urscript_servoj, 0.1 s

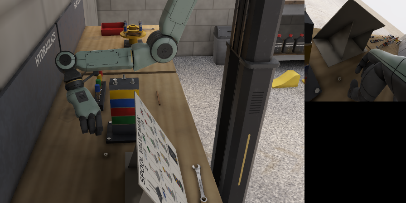R joints -7 16 75 38 -104 -104, 478 170 108, -5 3 -100, -45 89 5, 11, tips 22 35 129, 24 78 130, 8 53 89, -13 49 80. Torso joints 833. Base. Camera 340 1043 733, -7 -86 -50, -100 8 1
servoj([-0.1296, 0.2709, 1.3077, 0.6579, -1.8149, -1.8112])
rq_move(231)
set_thumb([0.022, 0.035, 0.129])
set_index([0.024, 0.078, 0.130])
set_middle([0.008, 0.053, 0.089])
set_ring([-0.013, 0.049, 0.080])
set_torso([0.833])
set_base([0.000, 0.000, 0.0000])

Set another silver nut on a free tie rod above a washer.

servoj([-0.1861, 0.3201, 1.1932, 0.5878, -1.8729, -2.0304])
set_thumb([0.022, 0.034, 0.129])
set_index([0.023, 0.078, 0.130])
